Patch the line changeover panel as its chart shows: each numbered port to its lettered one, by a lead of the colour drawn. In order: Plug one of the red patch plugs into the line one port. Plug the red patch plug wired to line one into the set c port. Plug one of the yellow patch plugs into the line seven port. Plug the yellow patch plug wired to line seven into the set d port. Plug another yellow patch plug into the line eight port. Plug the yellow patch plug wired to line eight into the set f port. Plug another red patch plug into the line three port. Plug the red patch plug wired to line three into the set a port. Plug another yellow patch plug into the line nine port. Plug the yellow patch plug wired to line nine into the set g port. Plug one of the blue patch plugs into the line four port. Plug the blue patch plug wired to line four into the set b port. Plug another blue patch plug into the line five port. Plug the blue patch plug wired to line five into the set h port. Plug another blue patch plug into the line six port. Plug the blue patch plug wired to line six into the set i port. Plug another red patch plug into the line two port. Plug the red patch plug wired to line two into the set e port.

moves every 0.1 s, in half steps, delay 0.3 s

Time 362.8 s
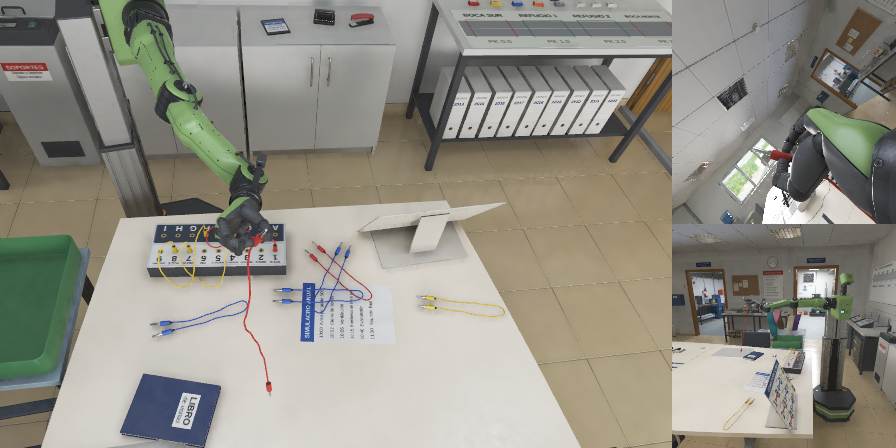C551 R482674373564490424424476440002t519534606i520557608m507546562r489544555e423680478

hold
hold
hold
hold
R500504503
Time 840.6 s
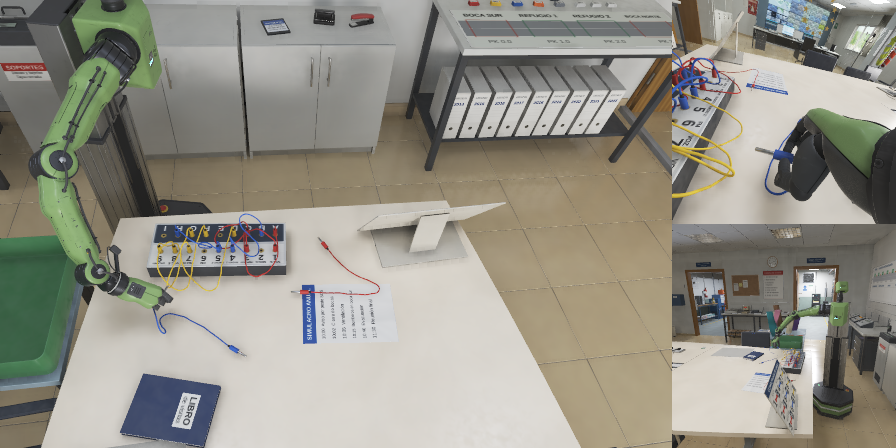C551 R399812424512595528597495475001t517536606i518558607m506546562r490543556e344721462

R474430522516464493500
R478444518513472496500
R485462514510482499500
R494482508
Rt504520488i504482488
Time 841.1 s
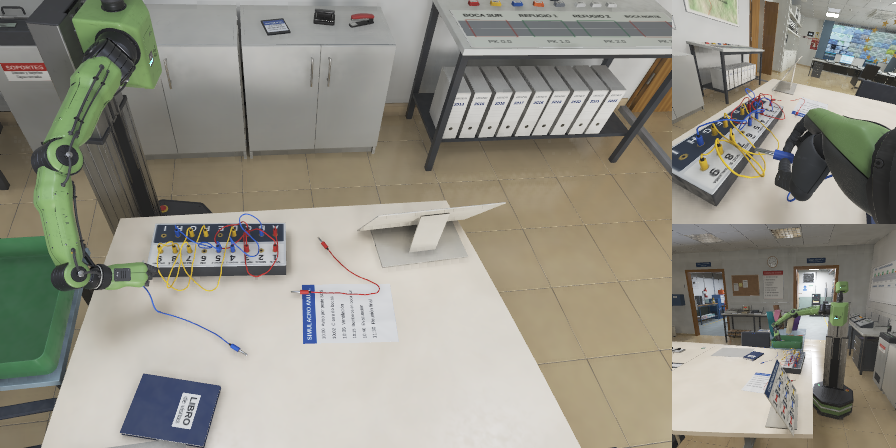C551 R390792430503590544598488518001t517536606i519558608m506546562r490543556e349715460

Rt503516491i503486491
Rt502511494i502490494m500500499r500501499
Rt502509495i502491495
hold
Rm500500501r500499501
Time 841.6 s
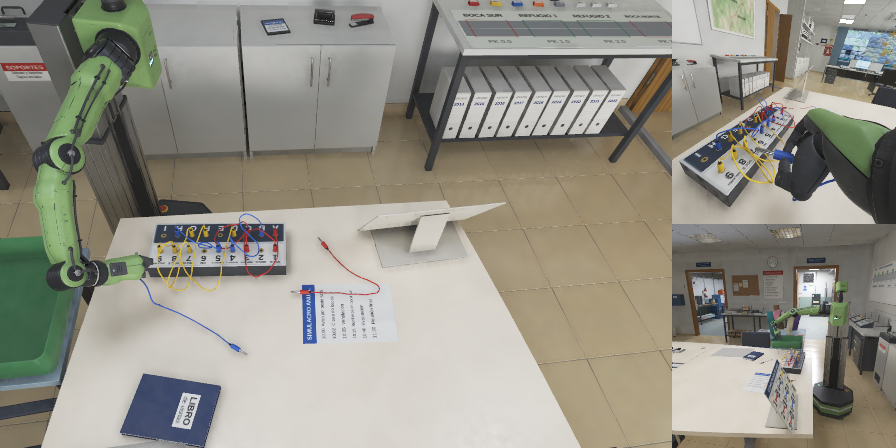C551 R388787432500588548596486525001t517536606i518558607m506546562r490543556e350714460

R500500503
hold
hold
hold
hold
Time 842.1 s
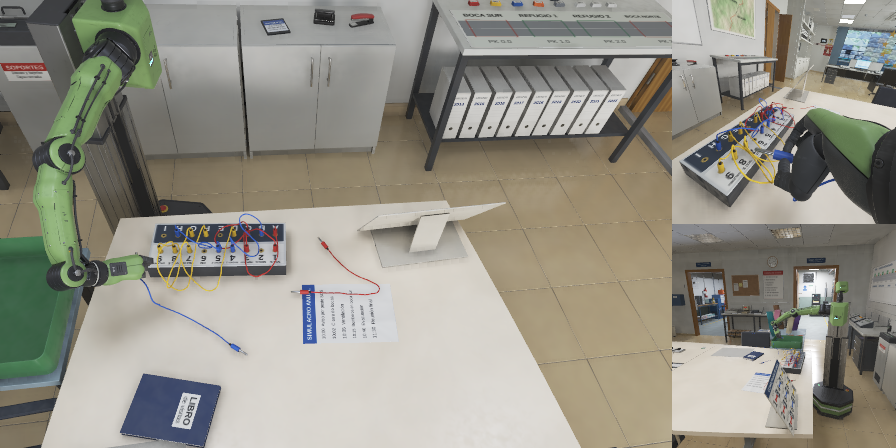C551 R388787432500588548596486525001t517535606i519558608m506546562r490543555e350714460

B500500507
B500500520
B500500537
R506498503500498500500 B500500551
B500500561
B500500567
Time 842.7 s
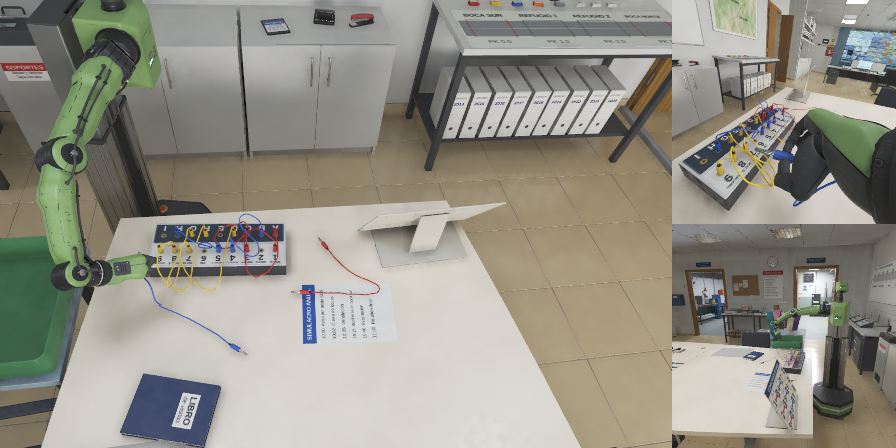C551 R392787434499588548595486528001t517535606i519558608m506546562r490543556e353714460

R501500501 B500500569
B500500565
B500500557
R499500499 B500500546
B500500533
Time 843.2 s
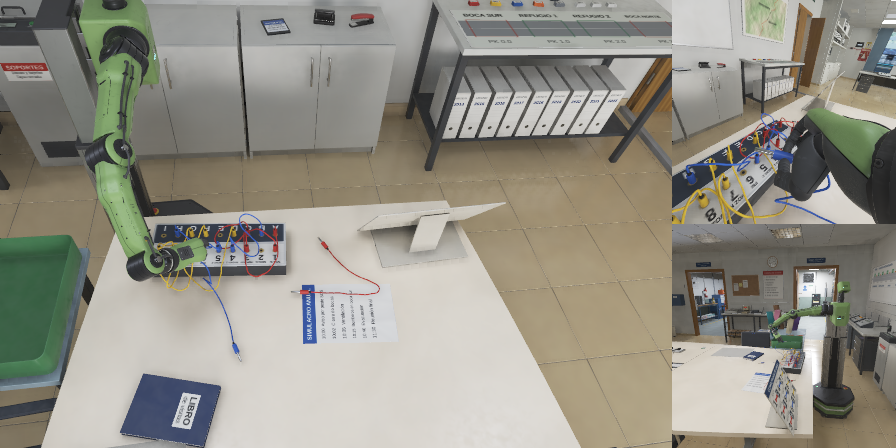C551 R426787450488588546586486549001t517535606i519558608m506546562r490543556e382714466

R497500497 B500500516
R494500497
hold
R499500499
hold
